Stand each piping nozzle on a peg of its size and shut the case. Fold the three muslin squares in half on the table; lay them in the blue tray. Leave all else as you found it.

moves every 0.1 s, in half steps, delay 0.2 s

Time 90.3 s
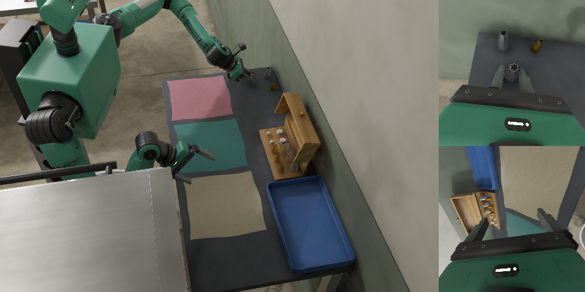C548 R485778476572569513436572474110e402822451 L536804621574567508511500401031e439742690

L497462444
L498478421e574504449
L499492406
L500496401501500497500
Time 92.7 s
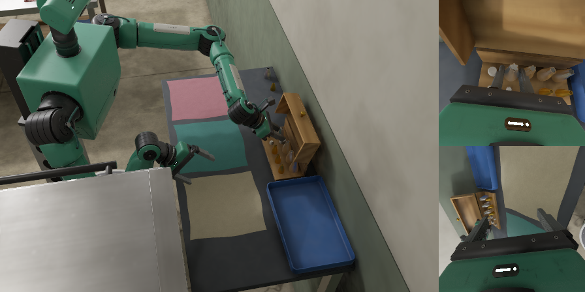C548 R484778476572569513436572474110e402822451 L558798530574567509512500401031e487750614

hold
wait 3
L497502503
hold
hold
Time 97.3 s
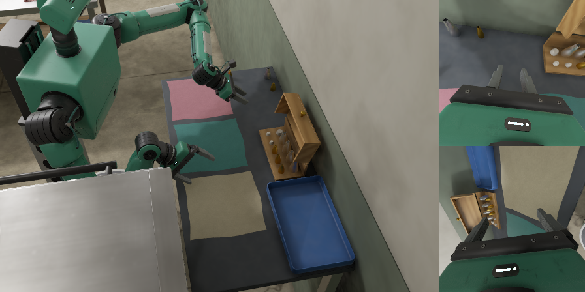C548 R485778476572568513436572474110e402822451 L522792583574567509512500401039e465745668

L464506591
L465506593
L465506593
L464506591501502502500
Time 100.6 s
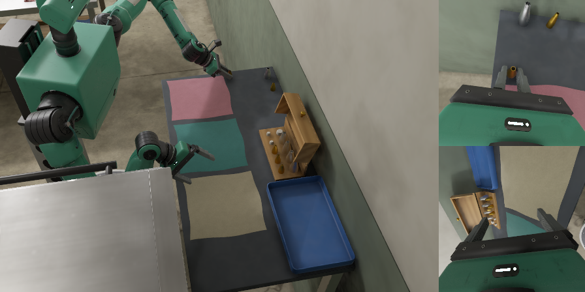C548 R485778476572569513436572474110e402822451 L511807630574567509511500401022e419739699

L497500499500500500496
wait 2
L497494499
L497484499
L497466499
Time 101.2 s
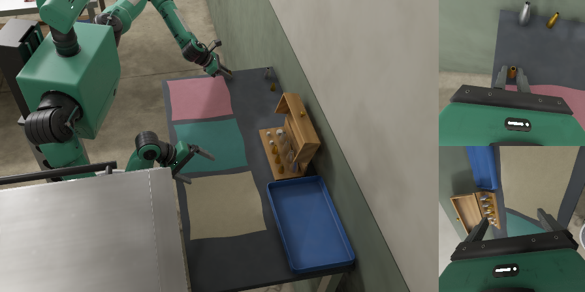C548 R485778476572569513436572474110e402822451 L511807630574567508511500401022e419739699

L499454492
L510460465499500498500e550502484
L520472437
L527484416
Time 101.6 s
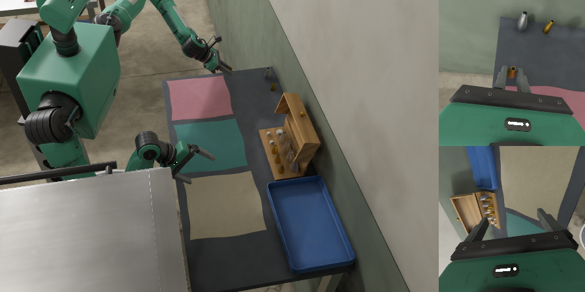C548 R484778476572568513436572474110e402822451 L511799628574567508511500401022e420738699

L529496407
L530498404e618522430
L530498402
L530498402
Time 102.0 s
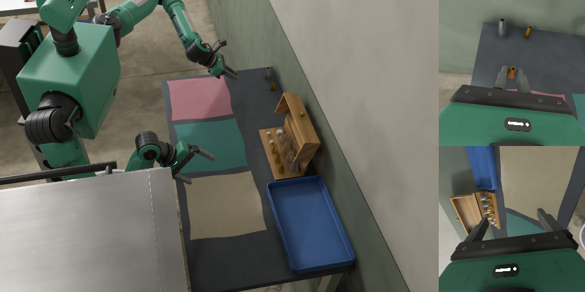C548 R485778476572569513436572474110e402822451 L518797607574567508511500401022e441742688

L528500403
L528498403e589516411
L530498402e583510406
L530498402e574514405
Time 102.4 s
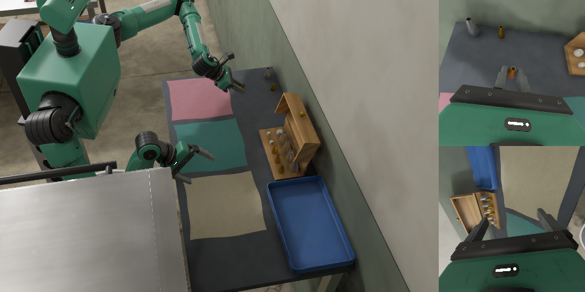C548 R485778476572569513436572474110e402822451 L525796589574567508511500401022e461746672

L528500405e566516403
L528500405e559512401
L530498404
L530498404501502497500
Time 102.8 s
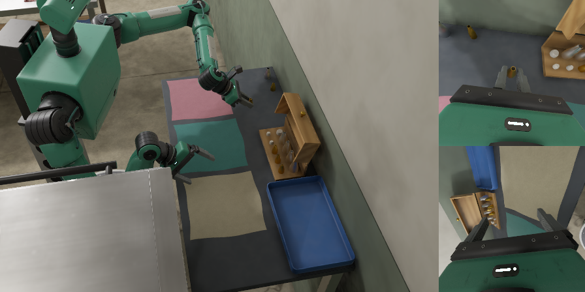C548 R485778476572569513436572474110e402822451 L533796565574567508511500401022e475748652

L528500405e538512397
L527498407e533508399
L526498412e526508399
L523498421e519506410
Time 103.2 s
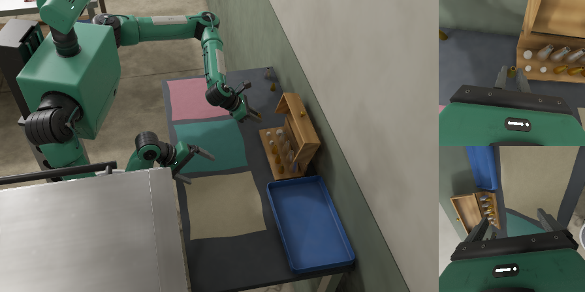C548 R485778476572569513436572474110e402822451 L539796546574567508511500401022e483749631

L521500434
L523510459
L523518480
L517518494
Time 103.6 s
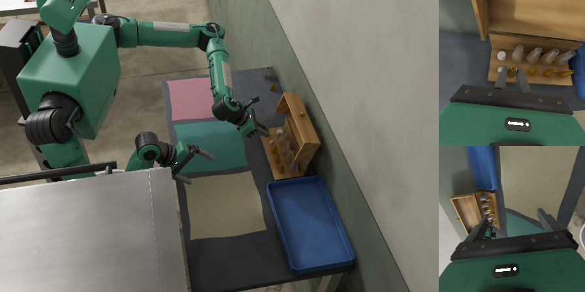C548 R484778476572568513436572474110e402822451 L545797529574567508511500401022e486750617

L509514501
hold
hold
hold
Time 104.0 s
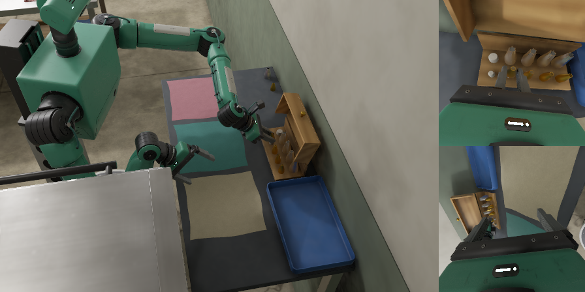C548 R485778476572569513436572474110e402822451 L548800529574567508511500401022e486751615

hold
hold
L497502503
hold
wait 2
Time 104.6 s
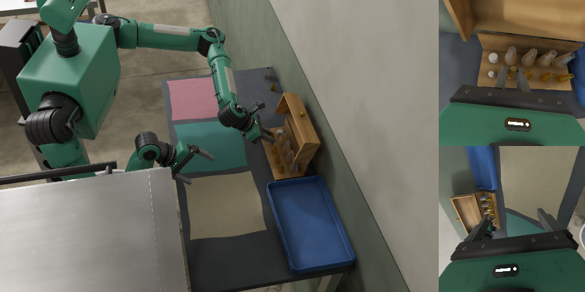C548 R484778476572569513436572474110e402822451 L548800529574567508511500401022e486751616

L499502503
L497506503
L497508503
L496510501
L498510501
L498510501
